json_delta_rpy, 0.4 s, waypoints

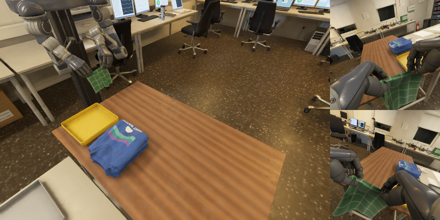R 361 -132 995, 12 39 -91, 99 2 14, 0, tips 19 41 123, 20 56 125, 4 54 124, -13 50 121, -28 52 109. L 360 -34 995, 13 -39 -91, -99 -1 -14, 0, tips 17 -40 123, 21 -55 125, 4 -54 125, -13 -49 122, -28 -51 109. Base. Camera 1293 -529 1514, -46 57 -68, 77 64 1

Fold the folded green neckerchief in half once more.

{"right": {"position": {"x": 2.9, "y": 27.2, "z": -16.5}, "rotation": {"roll": 0.4, "pitch": 4.1, "yaw": -0.4}, "thumb": {"thumb_x": -1.6, "thumb_y": 13.4, "thumb_z": -5.3}, "index": {"index_x": -0.2, "index_y": -9.7, "index_z": -3.6}, "middle": {"middle_x": -0.2, "middle_y": -2.2, "middle_z": -1.5}, "ring": {"ring_x": 0.0, "ring_y": 0.6, "ring_z": 0.0}, "little": {"little_x": 0.1, "little_y": 0.0, "little_z": 0.0}}, "left": {"position": {"x": 3.1, "y": 24.7, "z": -15.8}, "rotation": {"roll": 0.0, "pitch": 3.9, "yaw": 0.0}, "thumb": {"thumb_x": -0.1, "thumb_y": -14.1, "thumb_z": -5.6}, "index": {"index_x": -0.9, "index_y": 10.2, "index_z": -4.0}, "middle": {"middle_x": 0.4, "middle_y": 2.9, "middle_z": -2.1}, "ring": {"ring_x": 0.1, "ring_y": -0.4, "ring_z": -0.2}, "little": {"little_x": 0.1, "little_y": 0.0, "little_z": 0.0}}}
